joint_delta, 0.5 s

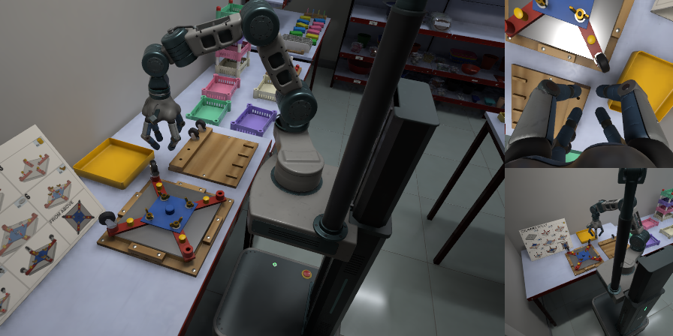R joints 68 -92 23 96 -2 61 53, 486 14 129, -2 1 -100, 89 -46 -2, 42, tips 0 -31 157, 31 0 157, 0 30 158, -31 0 158. Torso joints 594. Base. Camera 24 777 754, 17 -75 -63, -95 -29 9

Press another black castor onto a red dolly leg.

R615579499510510505425500t500500500i500500500m500500500r500500500 B500500500
